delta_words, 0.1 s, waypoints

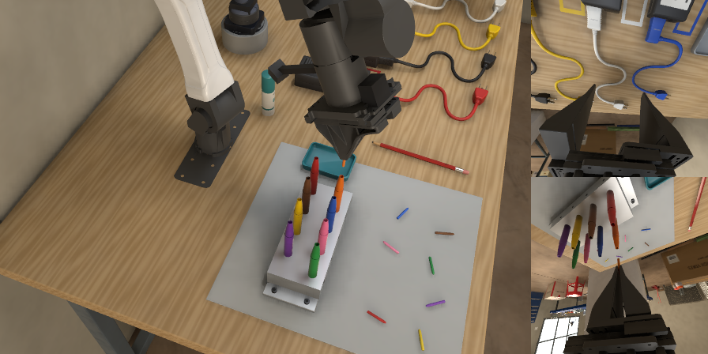R 105 524 451, 37 87 -31, 64 0 77, 3. L 429 586 1062, 3 100 5, 40 -6 91, 75. Camera 695, 0 79 61, 100 0 0

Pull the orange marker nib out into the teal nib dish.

R right 1 away 12 tipaway 0 close 3
